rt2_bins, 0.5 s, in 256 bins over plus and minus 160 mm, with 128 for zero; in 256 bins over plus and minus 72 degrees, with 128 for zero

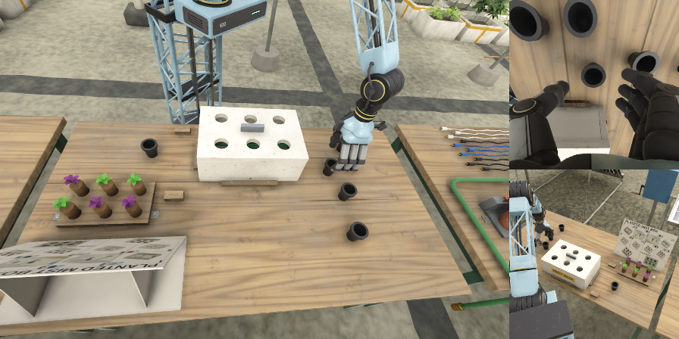R 810 -125 111, 1 -3 -100, 69 -72 3, 87, tips 0 -56 176, 30 54 178, 0 54 178, -30 54 178. Camera 859 -771 716, -30 51 -81, 77 63 12

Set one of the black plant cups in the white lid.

0 128 129 122 129 128 128 110 128 129 128 128 127 128 128 127 128 128 128 128
